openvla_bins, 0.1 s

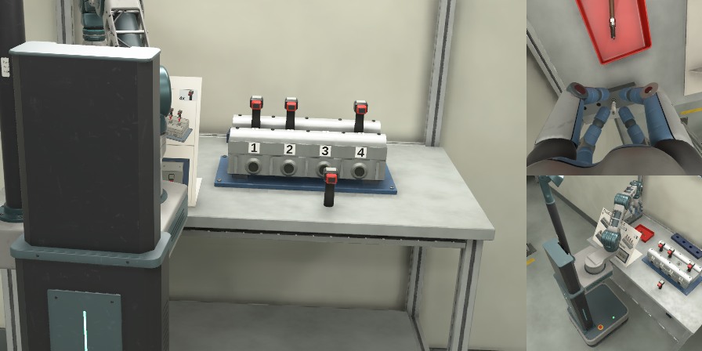R -444 -203 2084, -4 94 33, -88 12 -46, 30, tips 0 -25 158, 24 0 157, 0 25 158, -24 0 157. Base. Camera 660, 4 -94 -33

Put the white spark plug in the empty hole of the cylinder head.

116 129 131 129 108 121 49 128 128 128 128 128 128 128 128 128 128 128 128 128 128 128
